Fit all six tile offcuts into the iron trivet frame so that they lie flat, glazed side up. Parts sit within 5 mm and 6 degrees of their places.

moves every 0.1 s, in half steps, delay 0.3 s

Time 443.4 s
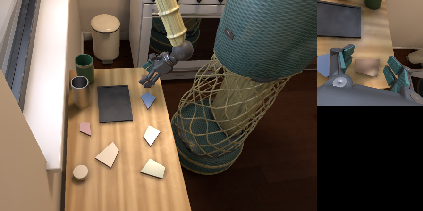C552 R511721461441580506510500599088e496575503

hold
hold
R500500500500500500471
hold
hold
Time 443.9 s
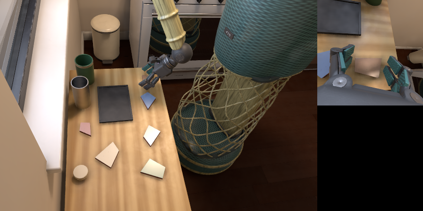C552 R512724461441581506510500599089e495578501

R500500500
hold
hold
R500488500
R499474498500498500500
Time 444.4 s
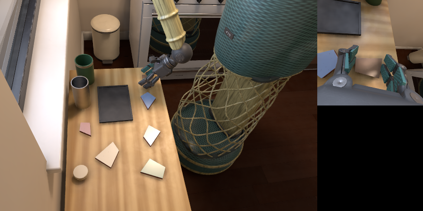C552 R512724461441581506510500599071e495578501

R498456497500490500500
R494444492500480500500e522442538
R488452487500462500500e518446546
R484470482500448500500e508462553
R482486481500442500500e496478557
